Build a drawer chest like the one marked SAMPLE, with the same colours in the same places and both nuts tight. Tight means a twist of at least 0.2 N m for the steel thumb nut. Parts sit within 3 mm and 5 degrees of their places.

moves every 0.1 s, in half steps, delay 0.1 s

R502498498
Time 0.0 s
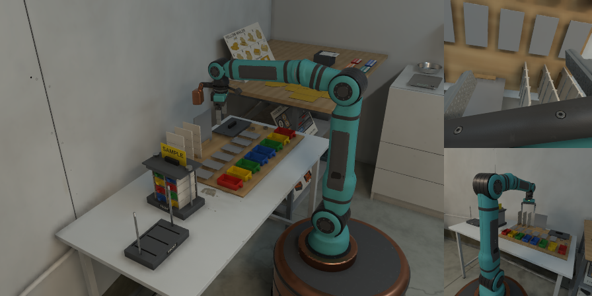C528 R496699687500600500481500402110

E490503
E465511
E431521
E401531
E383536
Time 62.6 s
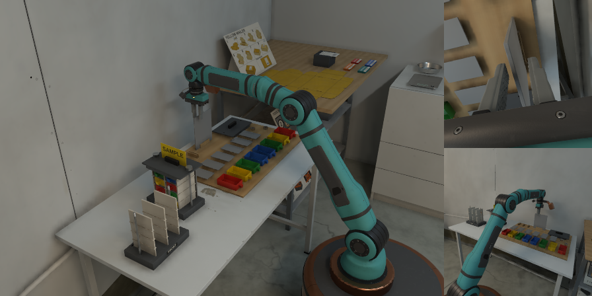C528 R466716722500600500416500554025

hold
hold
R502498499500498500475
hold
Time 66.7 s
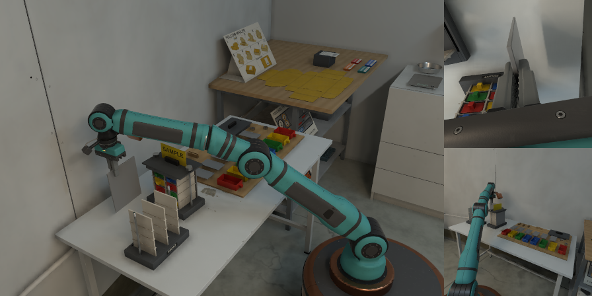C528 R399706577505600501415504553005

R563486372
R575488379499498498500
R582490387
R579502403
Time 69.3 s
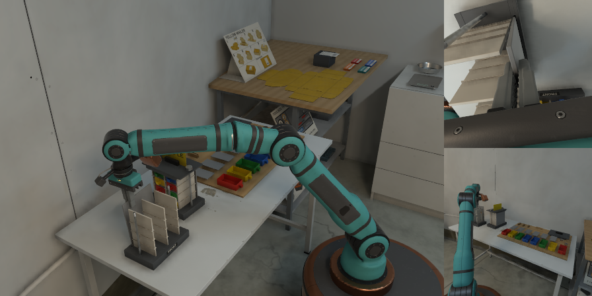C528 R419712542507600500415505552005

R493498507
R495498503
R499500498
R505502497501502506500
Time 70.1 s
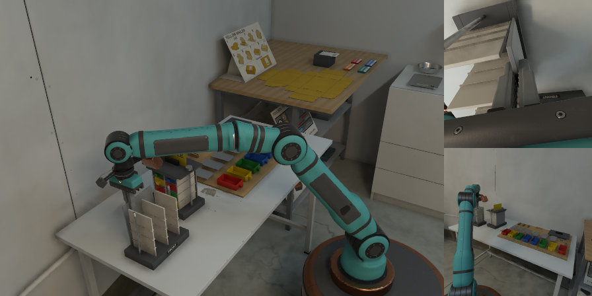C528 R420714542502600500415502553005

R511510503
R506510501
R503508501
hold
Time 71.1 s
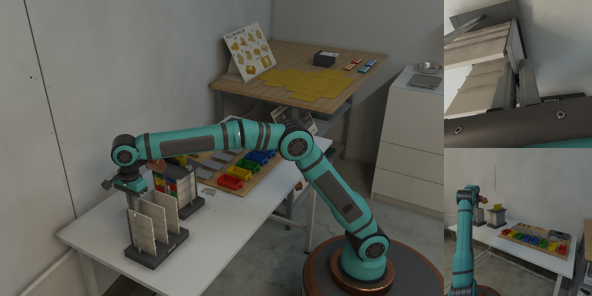C528 R422717542500600500415500553020

hold
R502486503
R502472503
R505450504500498500500
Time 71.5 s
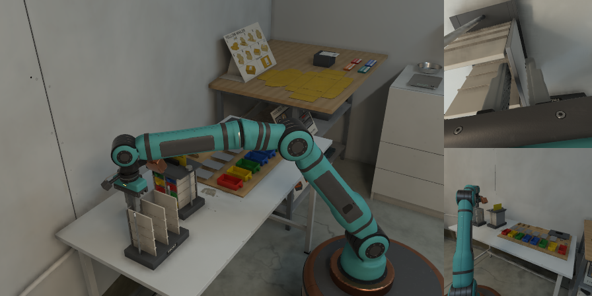C528 R422715542500600500415500553020

R510432508502494499500
R527424521505488497500
R548424541511478495500
R573434561515468494500
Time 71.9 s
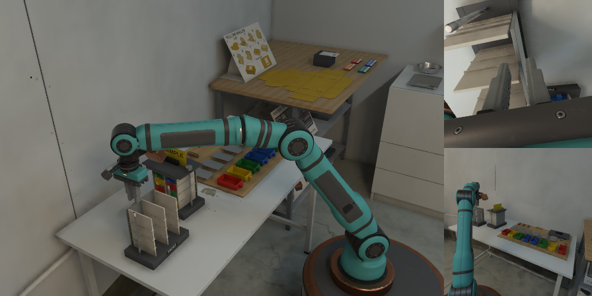C528 R425704545501600503412500548020

R592448578517462493500
R604466588519460493512
R607480593519460494500
R607490593520458496500
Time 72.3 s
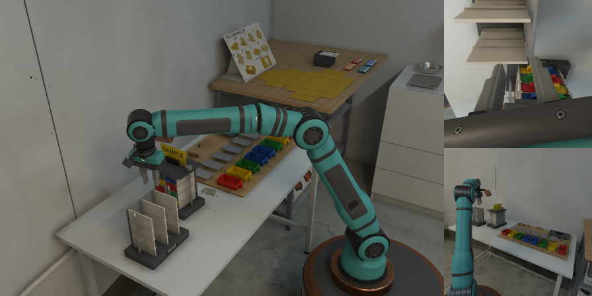C528 R441697559503599514403500526032

R608496593520458497500
R609500594522458498500
R608502594522460499500
R607504593522460500500
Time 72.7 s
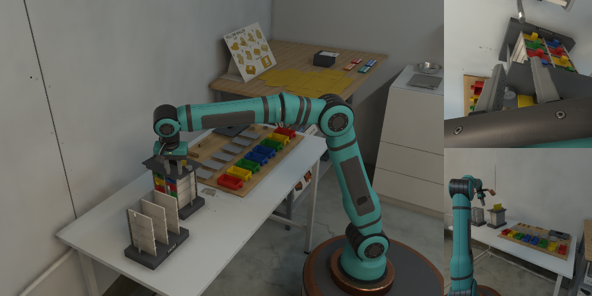C528 R459697575500597526400500501032

R605508593520460502500
R605510593520460503500
R604512594520460504500
R602512593521458506500
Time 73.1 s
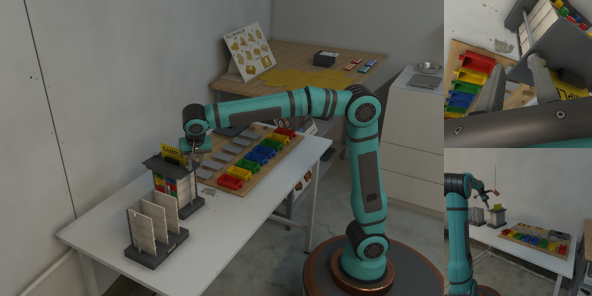C528 R477699591491593536403500477032

R601514592521458507500
R600518591520458508500
R598520591518460509500
R595524591517460510500
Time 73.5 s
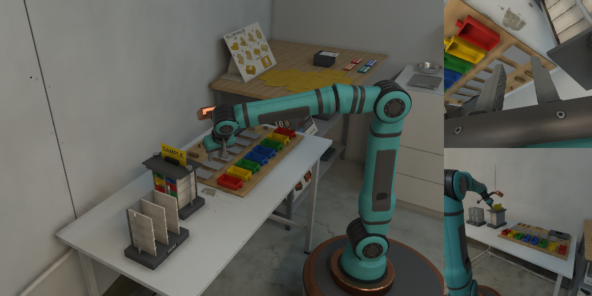C528 R494703607477588542412500453032

R593528590517460511500
R591532593516460512500
R587536592517460514500
R585540593516460515500
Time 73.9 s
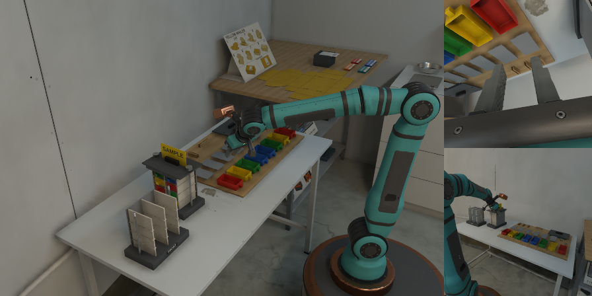C528 R509708623461582543426500433032

R581542592514460515500
R581546594511466514500
R580548595509472511500
R580550597507482509500
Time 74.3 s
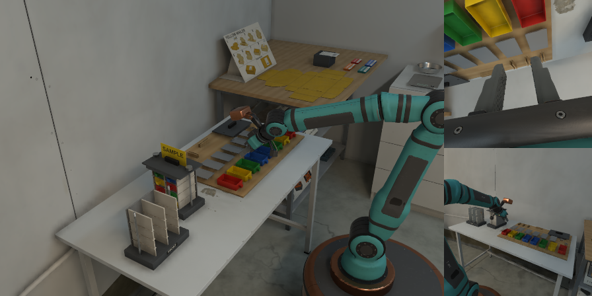C528 R523717639446575538442500418032

R580552598505490507500
R578554599502496503500
R578556599
R578558600
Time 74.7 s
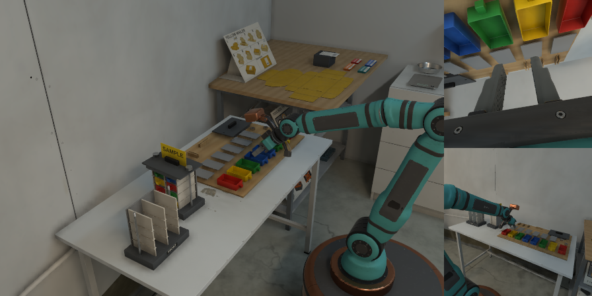C528 R536726655442573536447500415032

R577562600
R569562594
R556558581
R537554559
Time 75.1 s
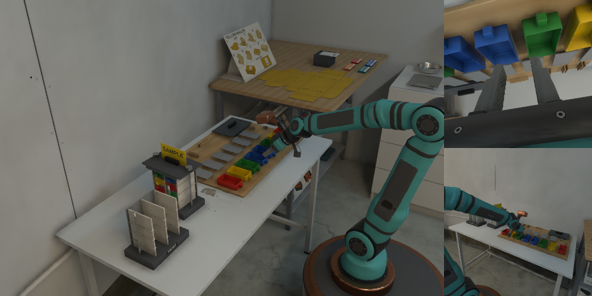C528 R548737671442573536447500415032

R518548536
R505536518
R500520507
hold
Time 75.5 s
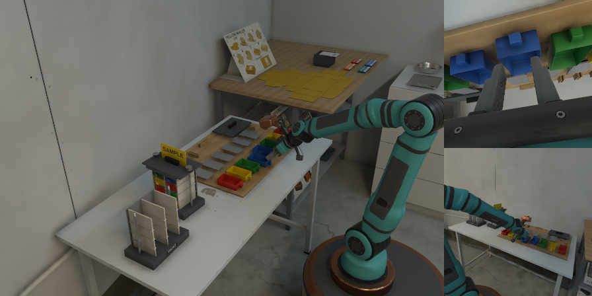C528 R550744676442573537446500416032

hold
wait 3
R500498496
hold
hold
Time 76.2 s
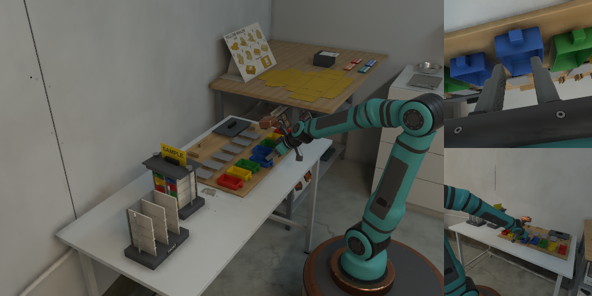C528 R550744676442573537446500416032

hold
hold
R507492496
R512486490
R523486480
